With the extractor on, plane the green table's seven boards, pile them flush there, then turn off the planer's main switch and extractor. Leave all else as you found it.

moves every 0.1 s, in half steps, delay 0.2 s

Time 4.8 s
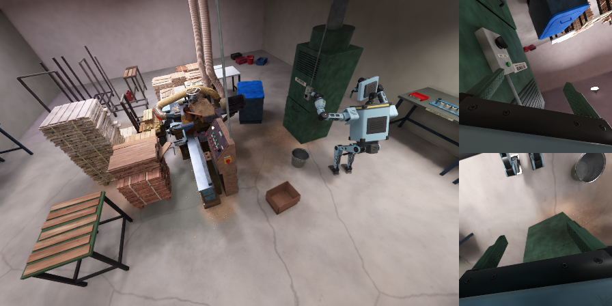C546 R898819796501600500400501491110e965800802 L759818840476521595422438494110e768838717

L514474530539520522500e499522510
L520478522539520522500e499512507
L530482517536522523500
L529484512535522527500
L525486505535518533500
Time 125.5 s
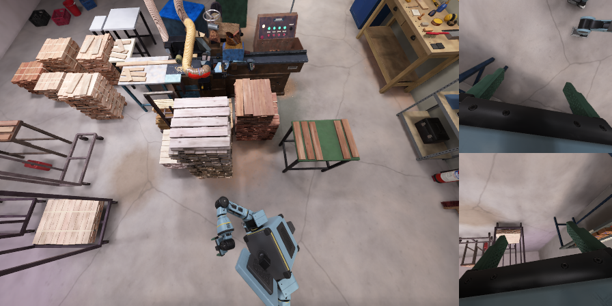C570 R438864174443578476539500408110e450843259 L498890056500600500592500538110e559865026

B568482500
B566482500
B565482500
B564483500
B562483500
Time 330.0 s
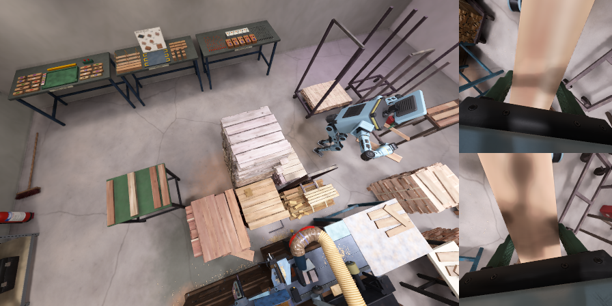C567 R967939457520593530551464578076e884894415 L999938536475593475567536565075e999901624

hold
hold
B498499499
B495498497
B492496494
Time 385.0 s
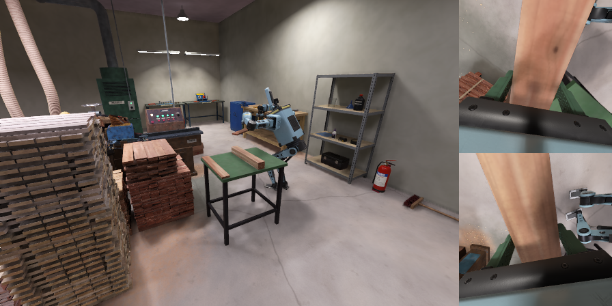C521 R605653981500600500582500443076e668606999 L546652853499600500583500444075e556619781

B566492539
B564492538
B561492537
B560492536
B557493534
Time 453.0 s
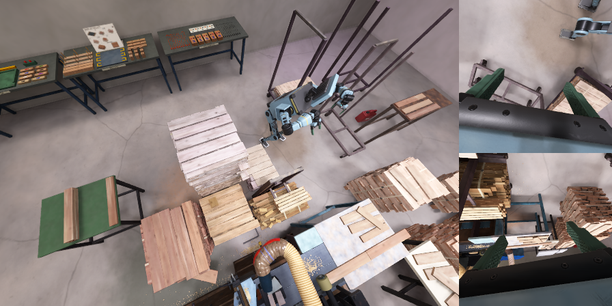C567 R750848459539579452578500563110e667827451 L846874551500600500437500578110e862850620

B548540499
B548539499
B547539499
B545537499
B544536499
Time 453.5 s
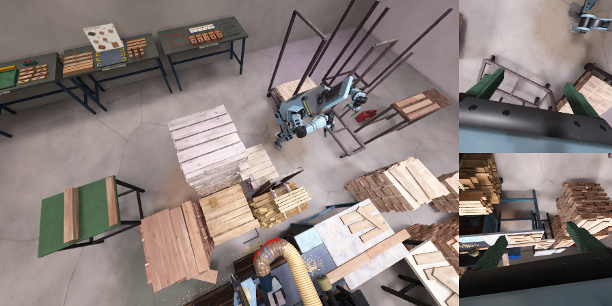C567 R783848452538579452578500562110e699827445 L880875543500600500437500578110e895850612

B542535499
B541534499
B539533499
B537531499
B535529499
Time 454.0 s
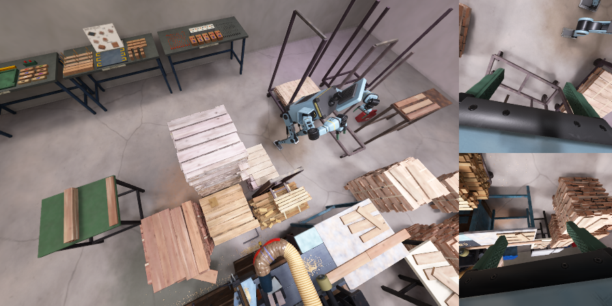C567 R812848446538579452578500562110e728827439 L909875537500600500438500578110e924850606

B533527499
B531525499
B528523500
B525521500
B522518499
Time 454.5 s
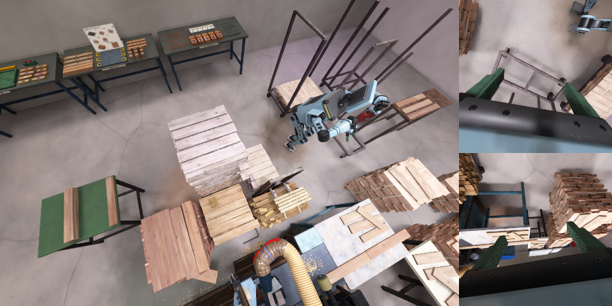C567 R835848441538579452579500562110e750827435 L932875531500600500438500578110e946850601

B520516499
B517514500
B514512500
B511509500
B508506500
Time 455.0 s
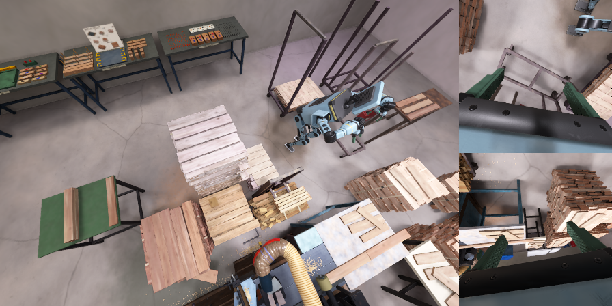C567 R849848438538579452579500562110e762827432 L946875528500600500438500578110e959850598

B504504500
hold
hold
hold
hold
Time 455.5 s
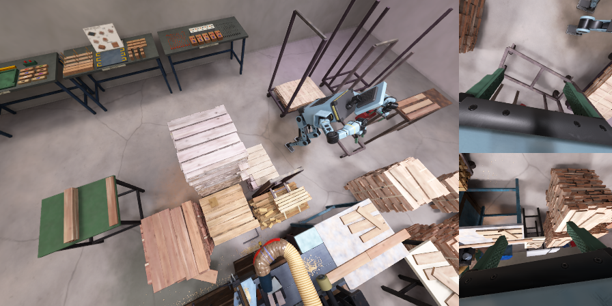C567 R852848437538579452579500562110e765827432 L949875527500600500438500579110e962850597

hold
hold
hold
hold
hold
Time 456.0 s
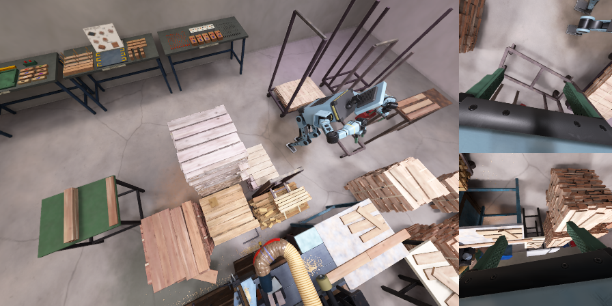C567 R852848437538579452579500562110e765827432 L949875527500600500438500579110e962850597

hold
hold
B501500500
B504499498
B510498495
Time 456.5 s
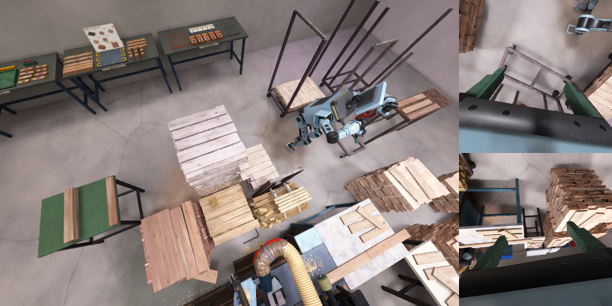C567 R852848437538579452579500562110e765827431 L949874527500600500438500579110e962850597

B516496492
B522495489
B527494487
B532492485
B537491482
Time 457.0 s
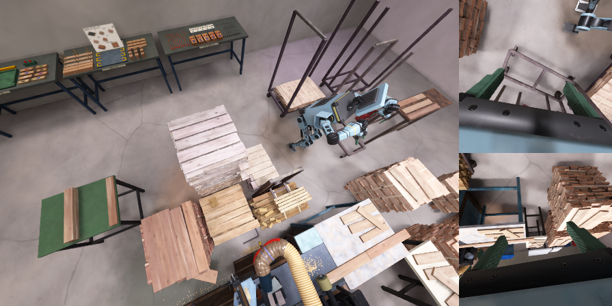C567 R852848429537579450580500560110e765827425 L952874517500600500440500580110e967850584

B542490479
B546489477
B551488476
B555487474
B558486472
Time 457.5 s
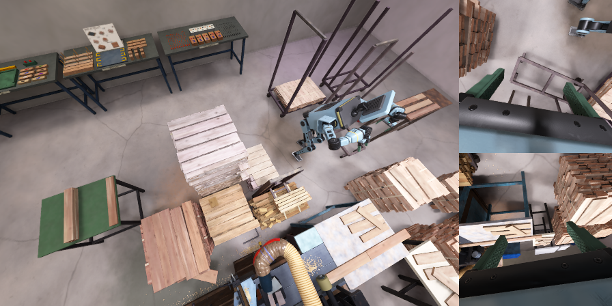C567 R851848407533579448584500553110e764827407 L957874486500600500446500584110e978850550

B561485470
B564484469
B566483468
B568483467
B570482466
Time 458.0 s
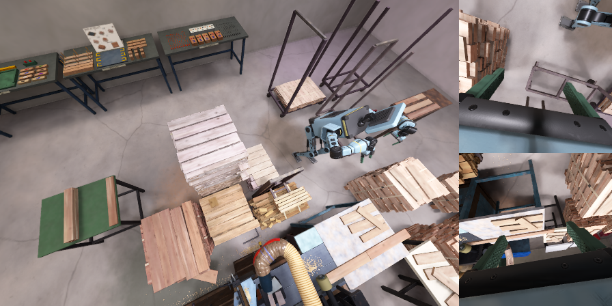C567 R847848373527579445590500544110e760827383 L961874440500600500456500590110e989850500

B571482465
B572482465
B572482464
B572482465
B572482465
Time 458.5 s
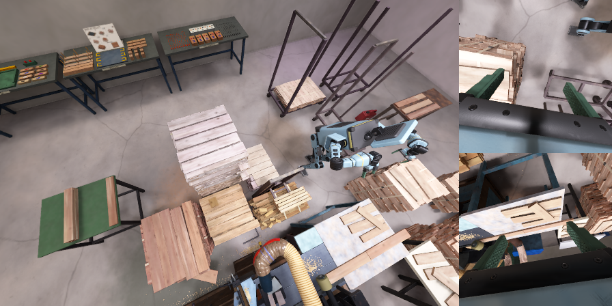C567 R837848334519579442595500532110e752827355 L959875386500600500468500595110e995850442

B571482466
B569482466
B567483467
B565484468
B562485470
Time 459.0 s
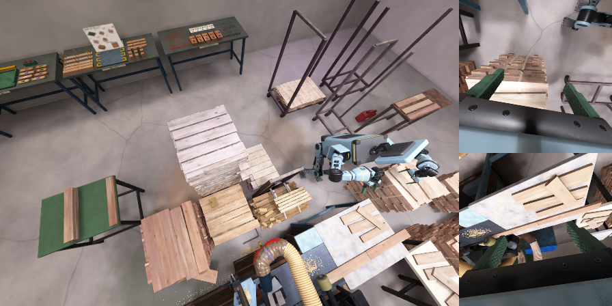C567 R822848297512579440598500519110e741827329 L950875333500600500481500598110e993850384

B559485471
B556486473
B552487474
B548489477
B544490479
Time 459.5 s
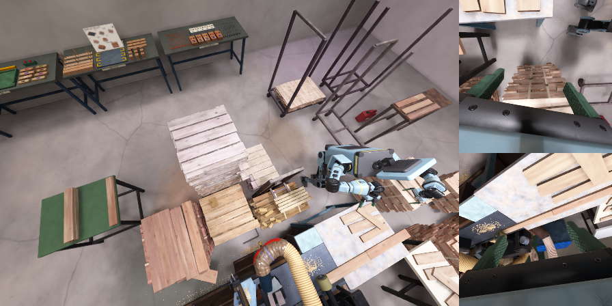C567 R806848267505579439600500508110e729827309 L937875289500600500492500600110e985850336

B539491481
B534492483
B529493486
B523494489
B518496491
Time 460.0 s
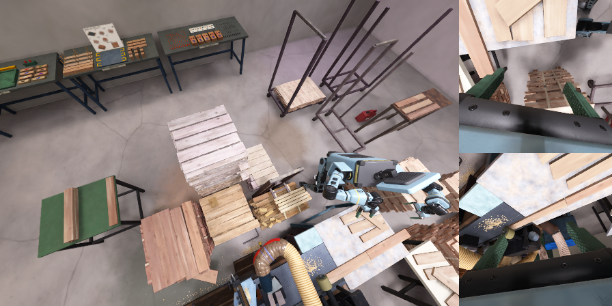C567 R794848249501579439600500501110e721827296 L926875261500600500499500600110e978850306

B513497494
B507499497
hold
hold
hold
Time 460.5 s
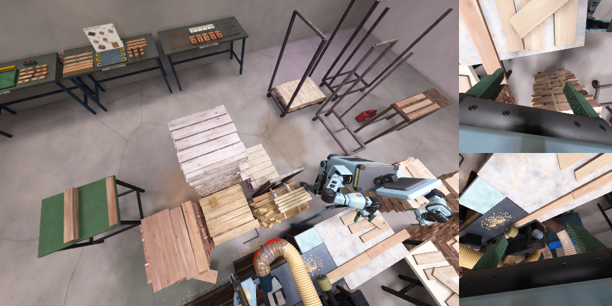C567 R789848242499579439600500499110e718827293 L922875251500600500501500600110e976850298

hold
hold
hold
hold
hold
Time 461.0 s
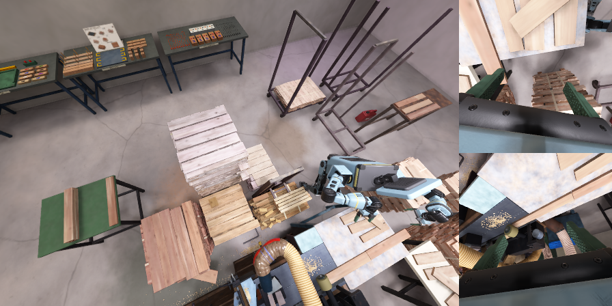C567 R789848243499579438600500499110e718827293 L922875252500600500501500600110e976850298

L505516480500496497492e496492496
L509532459501490493500e490494485
L512546440503486491500e484500474
L513554427502482489500e475508460
L516558422502482489500
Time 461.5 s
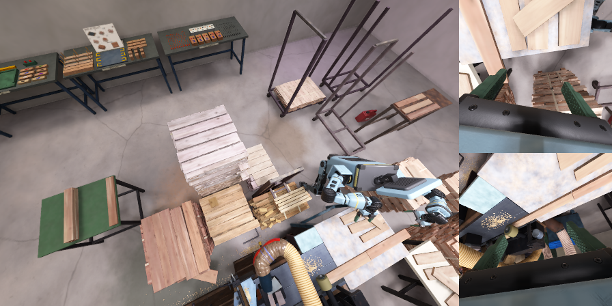C567 R790848243499579438600500499110e718827293 L923879246503600501496499600102e974849295

L516562422502482489500
L517562423501482487500
L516560422501482487500
L517560420501480487500
L516560422501480487500
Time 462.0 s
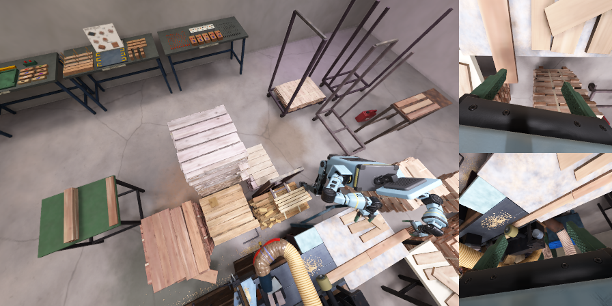C567 R790848243499579438600500499110e718827293 L928895225514599505480498598102e964853282

L515560423501482487500
L515558426500484489500
L512546440500486492500
L510534457500490494500
L504518479
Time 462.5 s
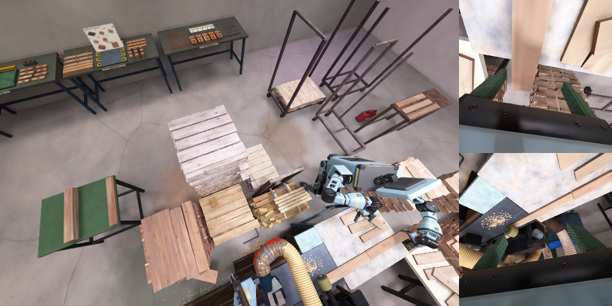C567 R789848243499579438600500499110e718827293 L932910205523597510463499593102e949859269

L501506493499498499500
L499500499499500499500
hold
hold
hold
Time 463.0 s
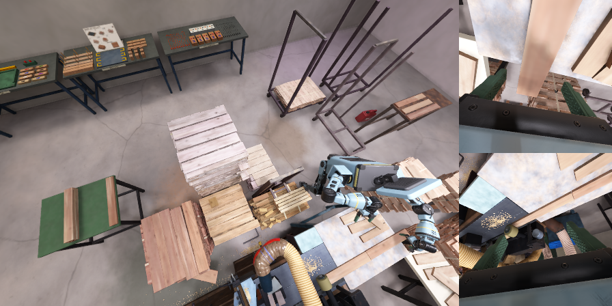C567 R790848243499579438600500499110e718827293 L933914201525596511460500592102e946860267

hold
hold
L478514491497500509500
L454530482495502514500
L437542476492502520500
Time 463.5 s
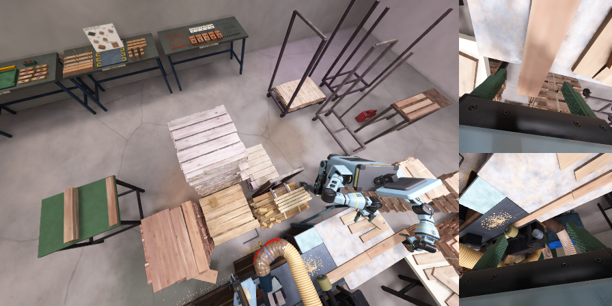C567 R790848243499579438600500499110e718827293 L933914201525596511460500592102e946860267

L431546474491502522500
L430546472489502523500
L434544474491502522500
L453544483493500516500
L473542491497500509500
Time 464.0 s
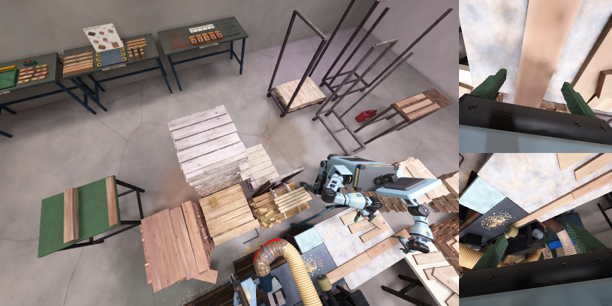C567 R789848243499579438600500499110e718827293 L915925194506600503462500593102e939867264

L490540496499500504500
L497536497
L500522500
hold
hold
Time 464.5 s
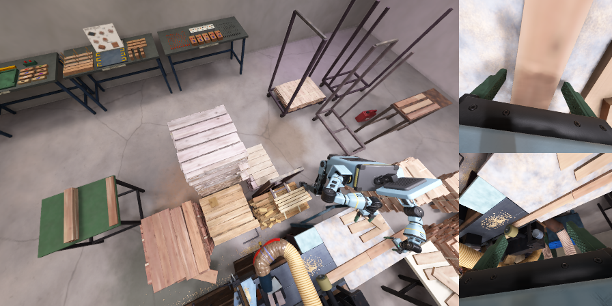C567 R790848243499579438600500499110e718827293 L910936192500600501462499593102e937872264

hold
L500500500500500500460
L500500500500500500460
L500500500500500500460
L500500500500500500460
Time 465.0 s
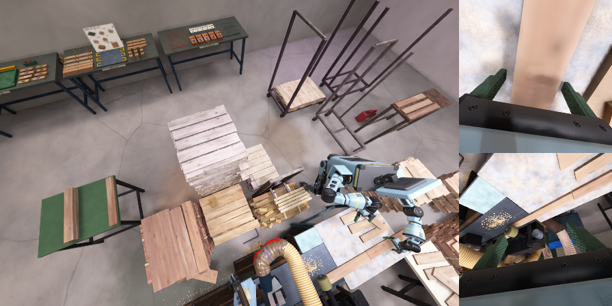C567 R790848243499579438600500499110e718827293 L910936192500600500462500593091e937872264

L500500500500500500490
L500500500500500500490
L500500500500500500490
hold
hold
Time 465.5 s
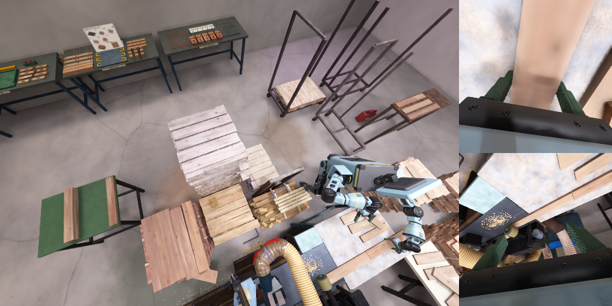C567 R789848243499579438600500499110e718827293 L910936192500600500462500593075e937872264

hold
hold
L501496501
L506472503
L511440502
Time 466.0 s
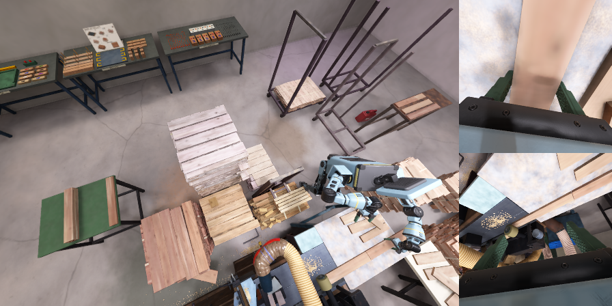C567 R789848243499579438600500499110e718827293 L910936192500600500462500593075e937872264

L514410505500502500500e523450508
L514396511500506500500
L505406515500518500500
L493430519500528500500
L484460520500534500500
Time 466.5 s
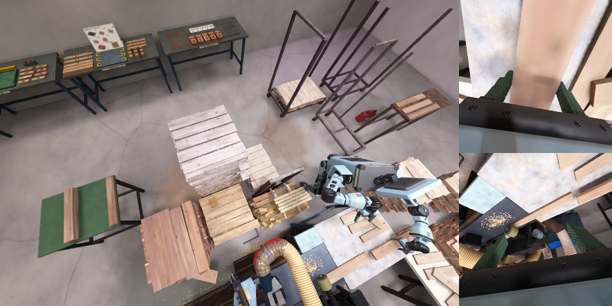C567 R790848243499579438600500499110e718827293 L913917194500600500466500594075e943862266

L478480520500536500500
L475490521501538501500
L475490518501538501500
L477490519500536500500
L477490519499536501500
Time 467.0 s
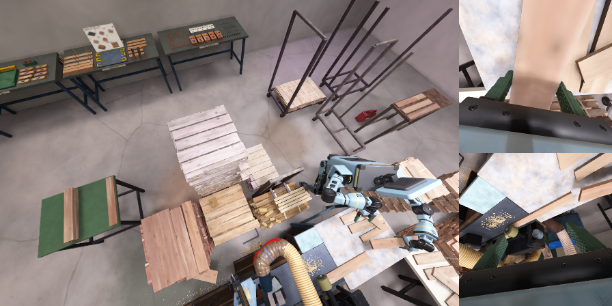C567 R790848243499579439600500499110e718827293 L908909199500600500499500600075e945859267

L477490519499536501500
L477490519500536500500
L477490519500536500500
L475490518500536500500
L477490519500536500500
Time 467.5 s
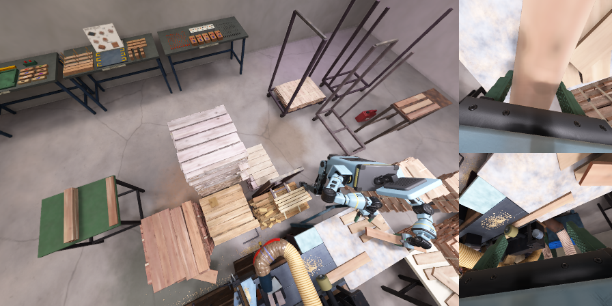C567 R790848243499579438600500499110e718827293 L901907204500600500534500594075e946859267

L475490521500538500500
L477490519500538500500
L475490518501536501500
L475490518501536501500
L477490519500536500500
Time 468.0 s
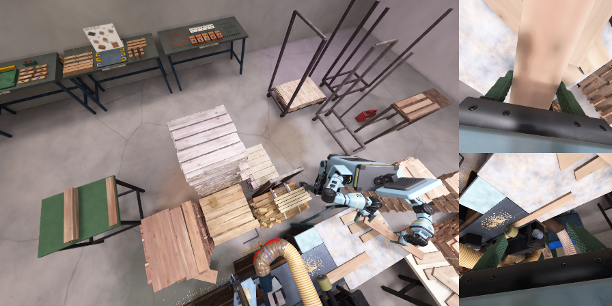C567 R790848243499579438600500499110e718827293 L895905210500600500564500576075e945858267

L478490520500536500500
L477490522499538501500
L480490530499536504500e509492505
L484492540499536507500
L492492553498534511500
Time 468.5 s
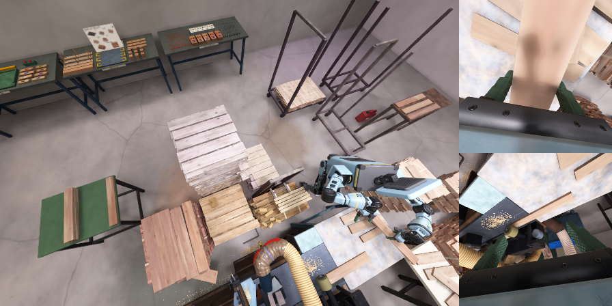C567 R790848243499579438600500499110e718827293 L888903215499600500587501549075e946857267

L496496568499532516500
L504494578498530520500
L508496587498530523500
L511496593498528526500
L513498597499526527500e574514576
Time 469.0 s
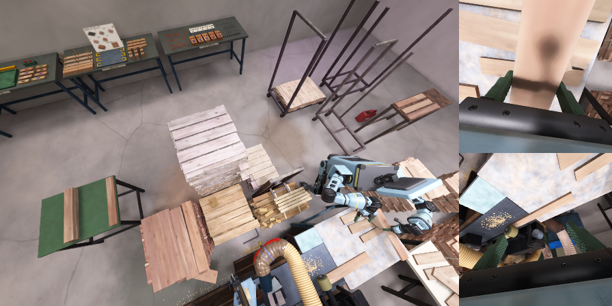C567 R789848243499579438600500499110e718827293 L887901232486599499597514519075e960860277

L514496599499526527500e566506579
L513496594498524526500
L509496578498520523500
L509498558499514516500
L505498530500508508500
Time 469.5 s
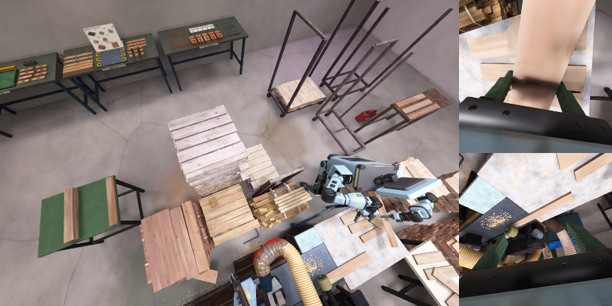C567 R790848243499579438600500499110e718827293 L890901258463593503593537495075e976863298

L502498510
hold
hold
hold
hold
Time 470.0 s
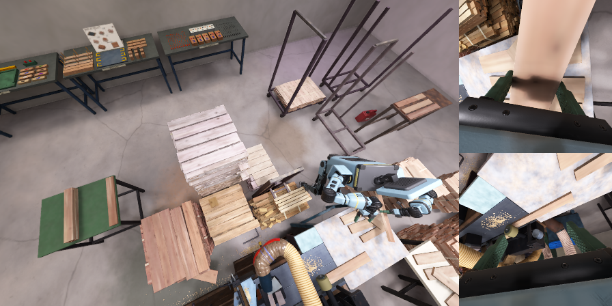C567 R789848243499579439600500499110e718827293 L891901263458591505590542490075e978863301

hold
hold
hold
B500500503
B500500510
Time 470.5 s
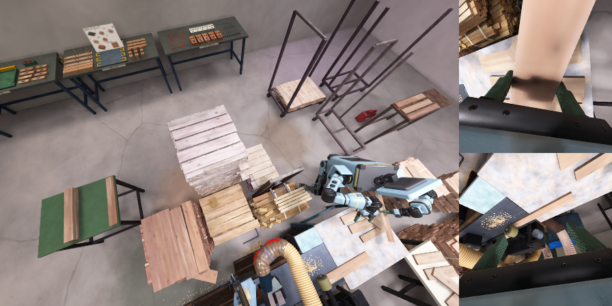C567 R790848243499579438600500499110e718827293 L891901263458591505590542490075e978863301

B500499519
B500499529
B500499538
B500498547
B500498554
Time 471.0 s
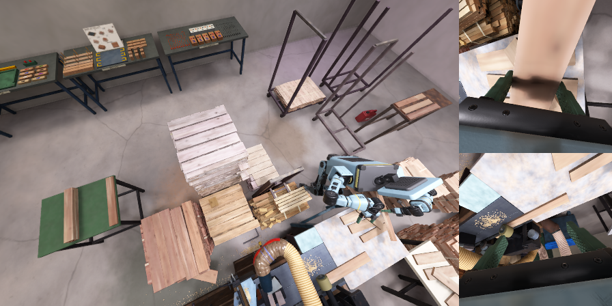C567 R797848239503579439600500505110e724827283 L897900267458591502591542496075e982863313

B500498561
B500498568
B500497572
B501497576
B501497580
